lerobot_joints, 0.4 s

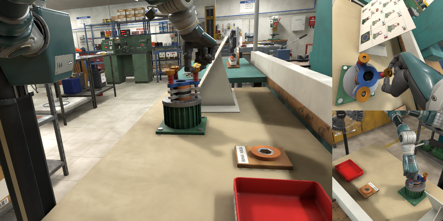R joints 116 47 -113 108 100 -45 9, 534 -64 167, -1 -1 -100, 65 76 -1, 12, tips 16 28 107, 17 66 108, 6 44 64, -10 43 56, -22 41 52. Torso joints 609. Base. Camera 484 -772 264, -6 96 -28, 100 5 -7
{"j1.pos": 115.6, "j2.pos": 47.0, "j3.pos": -113.4, "j4.pos": 107.9, "j5.pos": 99.8, "j6.pos": -45.2, "j7.pos": 9.1, "grip.pos": 13, "thumb_x.pos": 15.7, "thumb_y.pos": 27.8, "thumb_z.pos": 106.6, "index_x.pos": 17.3, "index_y.pos": 65.8, "index_z.pos": 108.2, "middle_x.pos": 6.4, "middle_y.pos": 44.2, "middle_z.pos": 63.6, "ring_x.pos": -9.8, "ring_y.pos": 42.7, "ring_z.pos": 56.3, "little_x.pos": -21.8, "little_y.pos": 41.5, "little_z.pos": 51.5, "t1.pos": 609.3, "forward.pos": 0.0, "left.pos": 0.0, "turn_left.pos": 0.0}

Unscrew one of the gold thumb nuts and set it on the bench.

{"j1.pos": 94.6, "j2.pos": 42.7, "j3.pos": -87.7, "j4.pos": 90.0, "j5.pos": 120.2, "j6.pos": -70.5, "j7.pos": -48.9, "grip.pos": 0, "thumb_x.pos": 17.8, "thumb_y.pos": 38.7, "thumb_z.pos": 102.6, "index_x.pos": 19.3, "index_y.pos": 55.7, "index_z.pos": 104.1, "middle_x.pos": 6.4, "middle_y.pos": 43.1, "middle_z.pos": 68.2, "ring_x.pos": -9.7, "ring_y.pos": 41.2, "ring_z.pos": 60.2, "little_x.pos": -20.1, "little_y.pos": 39.1, "little_z.pos": 55.0, "t1.pos": 608.7, "forward.pos": 0.0, "left.pos": 0.1, "turn_left.pos": 0.0}
